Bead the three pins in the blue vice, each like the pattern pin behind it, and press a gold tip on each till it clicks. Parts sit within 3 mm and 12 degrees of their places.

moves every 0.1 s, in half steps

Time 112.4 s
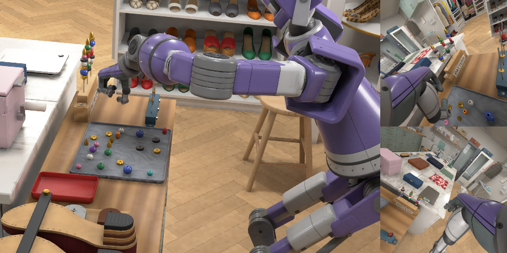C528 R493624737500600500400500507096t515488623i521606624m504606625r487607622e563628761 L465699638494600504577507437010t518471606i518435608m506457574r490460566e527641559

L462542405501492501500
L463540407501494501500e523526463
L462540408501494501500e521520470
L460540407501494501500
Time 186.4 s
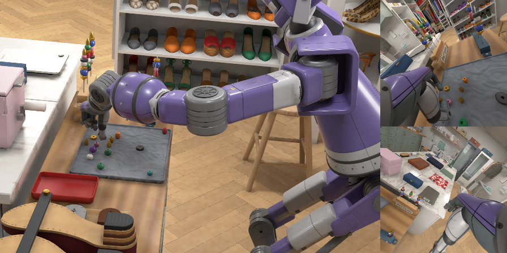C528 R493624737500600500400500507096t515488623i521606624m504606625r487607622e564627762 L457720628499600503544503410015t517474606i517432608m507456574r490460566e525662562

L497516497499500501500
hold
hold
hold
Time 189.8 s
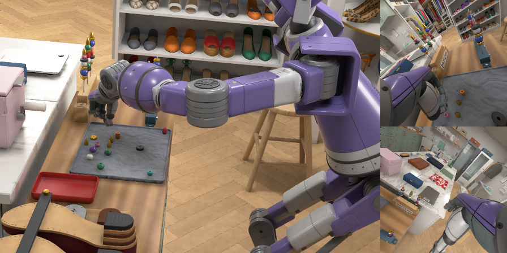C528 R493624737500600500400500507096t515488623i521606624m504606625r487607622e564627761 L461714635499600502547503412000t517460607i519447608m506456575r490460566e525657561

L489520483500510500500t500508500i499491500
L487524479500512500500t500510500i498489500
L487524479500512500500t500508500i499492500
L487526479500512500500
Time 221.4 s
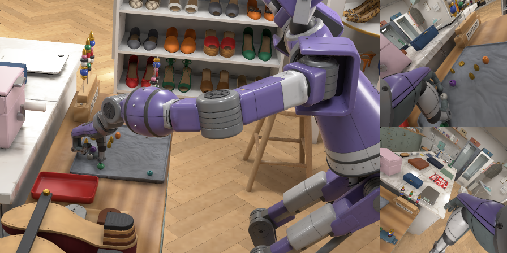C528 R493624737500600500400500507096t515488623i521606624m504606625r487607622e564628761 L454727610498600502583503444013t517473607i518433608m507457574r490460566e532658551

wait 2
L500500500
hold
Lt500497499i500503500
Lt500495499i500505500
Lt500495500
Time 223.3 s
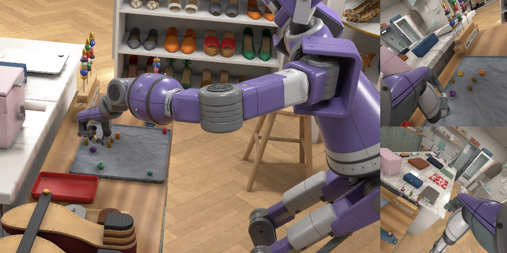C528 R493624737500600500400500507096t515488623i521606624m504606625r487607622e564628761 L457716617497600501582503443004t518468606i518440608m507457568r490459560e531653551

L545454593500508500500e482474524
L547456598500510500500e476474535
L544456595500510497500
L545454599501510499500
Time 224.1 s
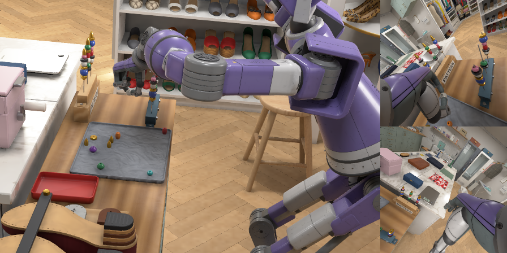C528 R493624737500600500400500507096t515488623i521606624m504606625r487607622e564627762 L477697657498600502574503433005t518468606i518440608m507456568r490459560e521643569

L547456598500510500500
L545458596500508500500
L544460592500508500500e486472576
L541464583500506500500e492472571
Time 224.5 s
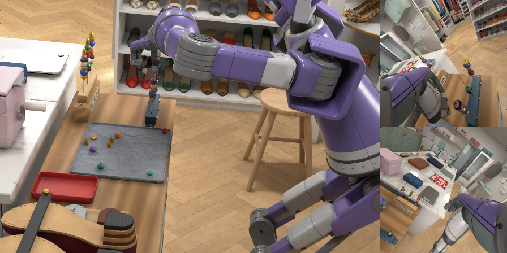C528 R493624737500600500400500507096t515488623i521606624m504606625r487607622e564627762 L486688677497600501569503428005t518468606i518440608m507456568r490459561e517637584

L534472571501504499500e496476561
L527484555501504499500e497488545
L516500533
L506512514
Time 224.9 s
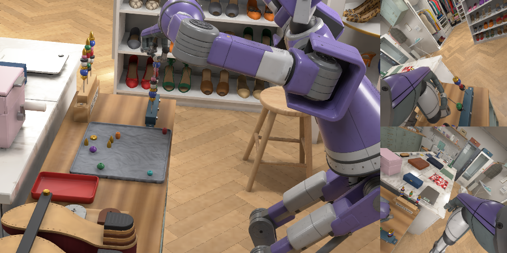C528 R493624737500600500400500507096t515488623i521606624m504606625r487607622e564627762 L492685689498600502567502426005t518468606i518440608m507456568r490459561e516634595

L501512504
L501506501
L500502500
hold
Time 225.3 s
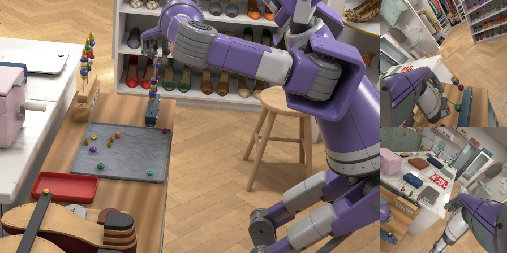C528 R493624737500600500400500507096t515488623i521606624m504606625r487607622e564627762 L492687690498600502567503426005t518468606i518440608m507456568r490459561e516635595

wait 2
L499502501
L497504500
L497506500
L499508499
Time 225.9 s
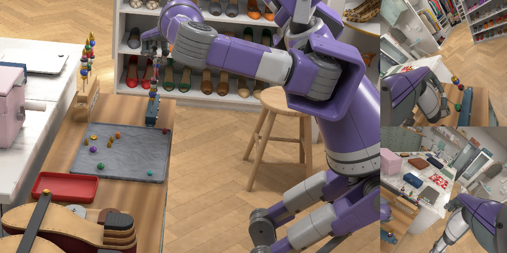C528 R493624737500600500400500507096t515488623i521606624m504606625r487607622e564627762 L492687690498600502567503426005t518468606i518440608m507456568r490459561e516636595

L500508500
L500508500
L500508500
L500510500
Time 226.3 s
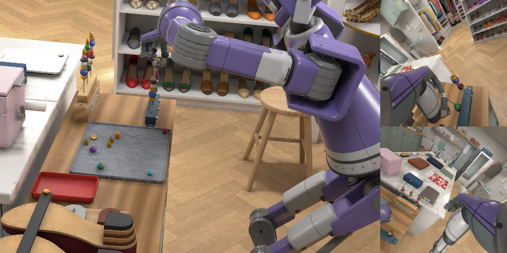C528 R493624737500600500400500507096t515488623i521606624m504606625r487607622e564627762 L492689690498600502567503426005t518468606i518440608m507456568r490459561e516637595

L500512500
L500512500
L500510500
L500510500
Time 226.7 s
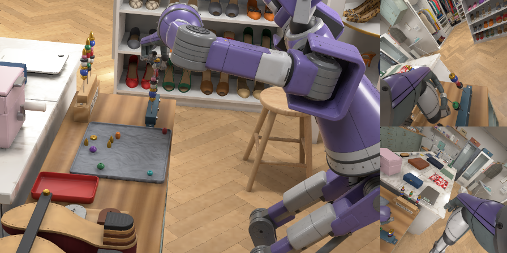C528 R493624737500600500400500507096t515488623i521606624m504606625r487607622e564627762 L492691690498600502567503426005t518468607i518440608m507456568r490459561e516638595

L500510500
L500510500
L500512500
L500512500
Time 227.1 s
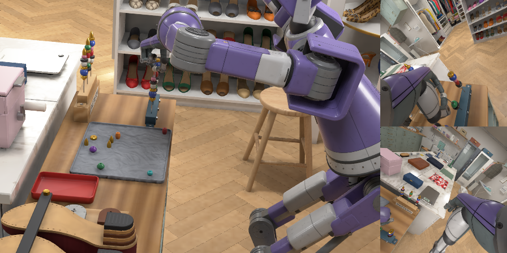C528 R493624737500600500400500507096t515488623i521606624m504606625r487607622e564627762 L492694690498600502567503426005t518468607i518440608m507456568r490459561e515639595

L500510500
L500510500
L500512500499500501500
L500512500
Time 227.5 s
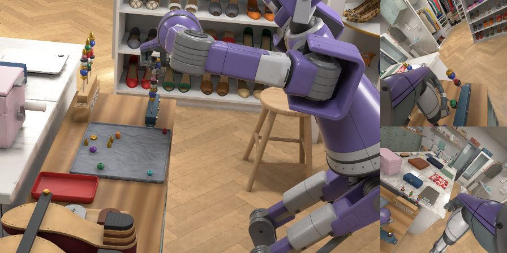C528 R493624737500600500400500507096t515488623i521606624m504606625r487607622e564627762 L492696690498600502567503426005t518468607i518440608m507456568r490459561e515641596

L500510500
L500510500
hold
hold
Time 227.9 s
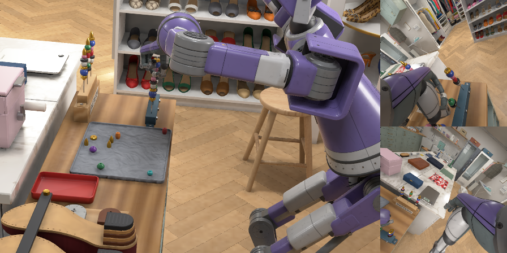C528 R493624737500600500400500507096t515488623i521606624m504606625r487607622e564627762 L492698690498600501567503426005t518468607i518440608m507456568r490459561e515642596

hold
L500498500t499500500i501502499
L500492500t500501500i500501500
L500474500i500499500e501482499
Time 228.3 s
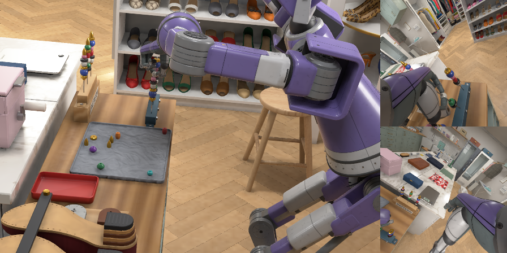C528 R493624737500600500400500507096t515488623i521606624m504606625r487607622e564627762 L492697690498600501567503426005t518468607i518440608m507456568r490459561e515641596

L501454499t500502500i499498500e506468497
L504430493500504500500t500504500i499494500m500500502r500500502e508458489
L514418483503510500500t500503500m500501504r500501503
L531430460503516500500i500497499m500501505r500501504
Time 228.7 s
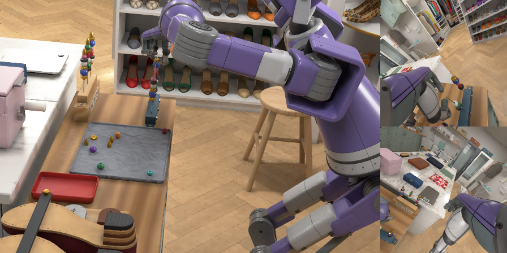C528 R493624737500600500400500507096t515488623i521606624m504606625r487607622e564628761 L493684688497600502565503424011t518472607i517435608m507456570r490459562e517634593

L548456438503520500500
L555484425503522500500m500500503r500500502
L555512422503524500500e523514409
L541542425503526500500e524530414
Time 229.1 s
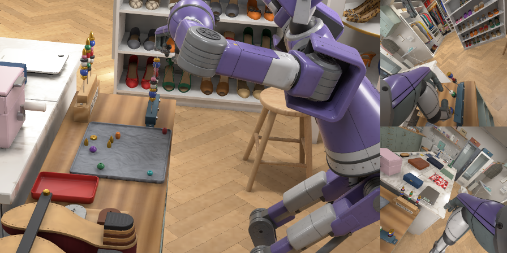C528 R493624737500600500400500507096t515488623i521606624m504606625r487607622e564628761 L504679674497600505552506415011t518472607i518435608m507457574r490460565e521634575

L524568434503526500500
L504586448501526499500
L490594459503524500500
L484598465503524500500
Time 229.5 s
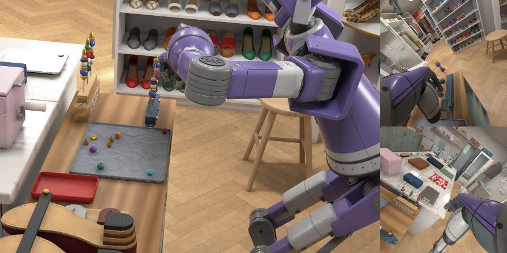C528 R493624737500600500400500507096t515488623i521606624m504606625r487607622e564628761 L506696662498600508535508407011t518472607i518434608m507457574r490460566e525646562

L486594466501522501500e514548472
L487590470501520501500
L489580475501516501500
L493566482500510500500
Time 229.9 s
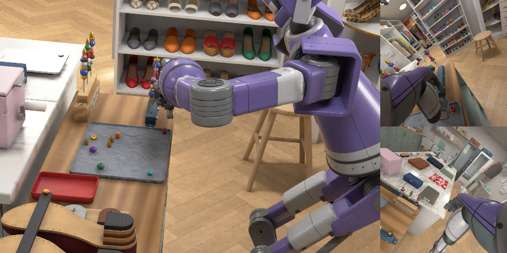C528 R493624737500600500400500507096t515488623i521606624m504606625r487607622e564627762 L503714656498600509521510403011t518472607i518434608m507457574r490460566e527656557

L494550489500504500500
L497530497
L500516500
L500506500
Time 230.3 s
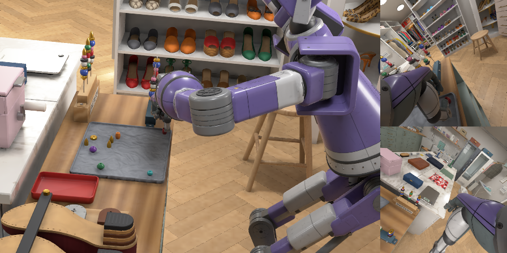C528 R493624737500600500400500507096t515488623i521606624m504606625r487607622e564627762 L503722655499600509520510402011t518472607i518434608m507457574r490460566e528660557

L500502500
hold
hold
L500508500t500498499i500501499
L500514497500502500500t500496499i500504499m500500497r500499498
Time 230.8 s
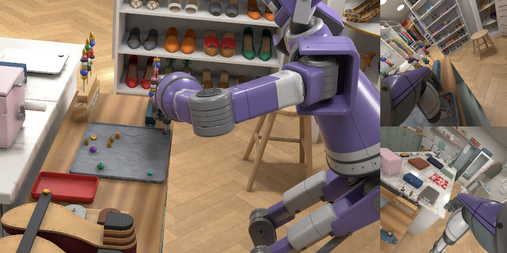C528 R493624737500600500400500507096t515488623i521606624m504606625r487607622e564627762 L503723655499600509520510402010t518471606i518435607m507457574r490460566e528660557

L500518497t500499500i500501500m499500500r500500501
L499518499t500497499i500502499m500500498r500500499
L500516500t500501501i500499501m500500502r500500501
L500512500e499498501
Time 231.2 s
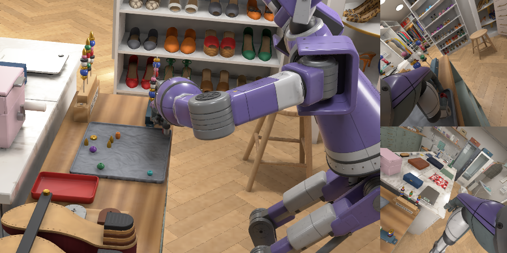C528 R493624737500600500400500507096t515488623i521606624m504606625r487607622e564627762 L503727654499600509519509402007t518469606i518436607m507457573r490460565e528662558

Lr500500501
hold
hold
L500502500
L500504500
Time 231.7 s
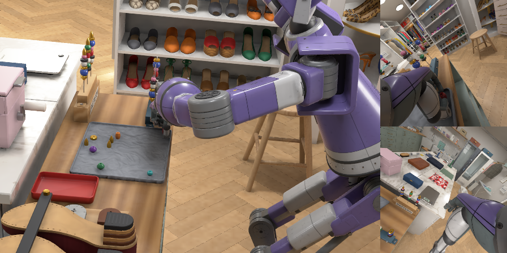C528 R493624737500600500400500507096t515488623i521606624m504606625r487607622e564627762 L502727654499600509519510402009t518470607i518436608m506457574r490460566e527662558

hold
hold
L500500500
hold
L500498500i500499500
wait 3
Lt500495499i500505500
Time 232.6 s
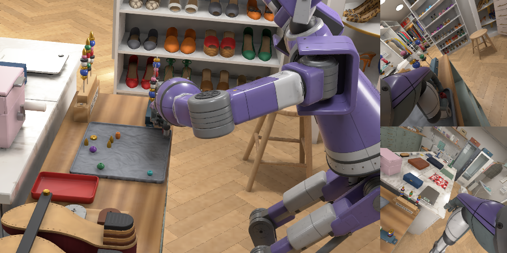C528 R493624737500600500400500507096t515488623i521606624m504606625r487607622e564627762 L502727654499600509519510402009t518470607i518435608m506457575r490460566e527662558

hold
Lt500496500i501505500
Li501505500
Lt500503500i500501500
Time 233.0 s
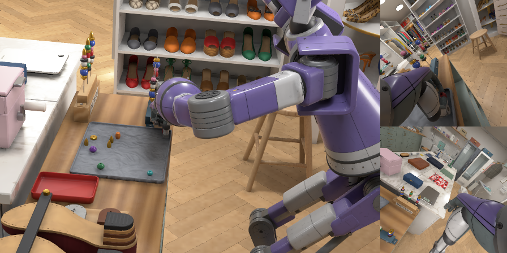C528 R493624737500600500400500507096t515488623i521606624m504606625r487607622e564627762 L502727654499600509519510402003t518466607i519441608m506457575r490460566e527662558

Lt500500498i500502498m500500498r500500499
Lt500498498i500502498m500500497r500500497
Li500504498m500500497
L500494500t500497499m500500497r500500497
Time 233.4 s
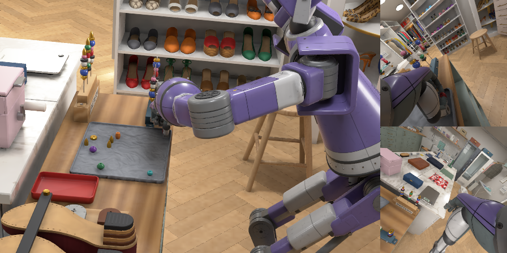C528 R493624737500600500400500507096t515488623i521606624m504606625r487607622e564627762 L502727654499600509519509402002t518467606i518442607m507457571r490460563e527662558

L501482501m500500497r500500497
L501462504501498501500t500498499i500503499m500500497
L503440508501494501500t500499500i500502500m500500497r500499497
L507422516500488500500m500499498
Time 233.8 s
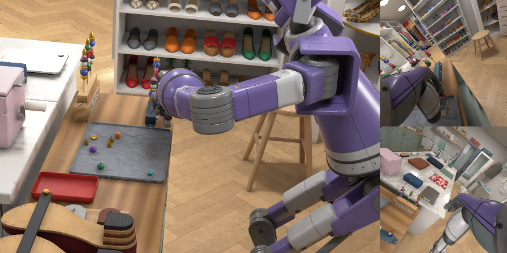C528 R493624737500600500400500507096t515488623i521606624m504606625r487607622e564627762 L503718656498599510522510403002t518466606i518442608m507457568r490459560e528659557

L511412525500482500500r500499500e492454508
L516408533500478500500e487448518
L516406535500476500500
L514408540500474500500t500497499i500504499m500500501
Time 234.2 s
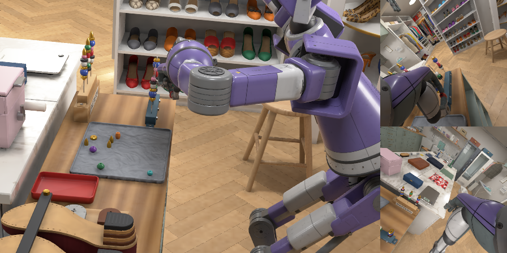C528 R493624737500600500400500507096t515488623i521606624m504606625r487607622e564627762 L506698662496599509537510408003t518467606i518442608m507456567r490458560e525649560

L511410542500472500500i501504498
L499420552500470500500i501504498m500500499r500500499
L479438566500472500500t501495498i501505498r500500498e475452574
L459462575500474500500m500500498e475462588
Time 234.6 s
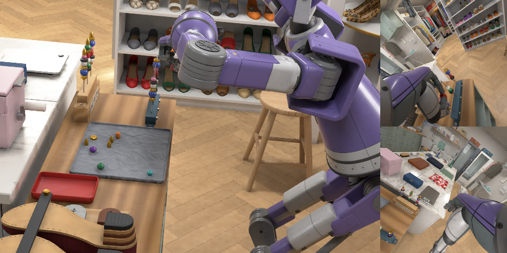C528 R493624737500600500400500507096t515488623i521606624m504606625r487607622e564627762 L504683675494599508555510417002t517467607i519442608m507456566r490458559e521639572

L448484578500476500500m500500498
L448500569500480500500r500499499
L456510555500484500500
L467516538501490501500
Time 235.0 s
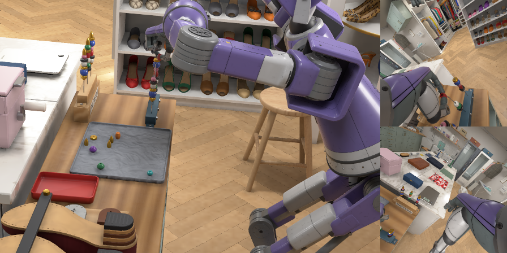C528 R493624737500600500400500507096t515488623i521606624m504606625r487607622e564627762 L494683688494600507566509426002t518467607i519442608m507456565r490457558e516637590

L483518520
L493516507t501496498i501504498
L499510501t500497498i500503498m500500501r500501501
Lm500500502r500501502
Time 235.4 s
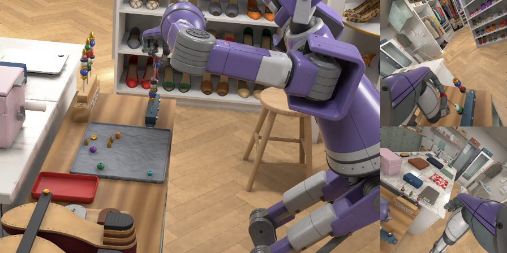C528 R493624737500600500400500507096t515488623i521606624m504606625r487607622e564627762 L492685690493600507567510426002t518467607i518442608m507456565r490458558e516639592

L500502500
Lm500500502
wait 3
L499502499
L499506499
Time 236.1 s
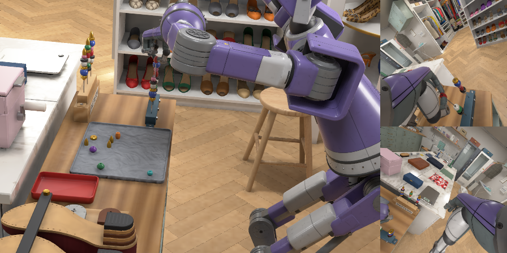C528 R493624737500600500400500507096t515488623i521606624m504606625r487607622e564627762 L492686690493599507567510426002t517466606i518442608m507456567r490458559e516639592

L500508500
L500506500
L500506500
L500506500
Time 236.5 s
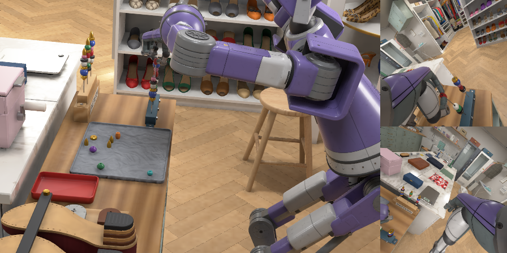C528 R493624737500600500400500507096t515488623i521606624m504606625r487607622e564627762 L492687690493599507567510426002t517466606i518442608m507456567r490458559e516640592

L500506500
L500508500
L500510500
L500510500
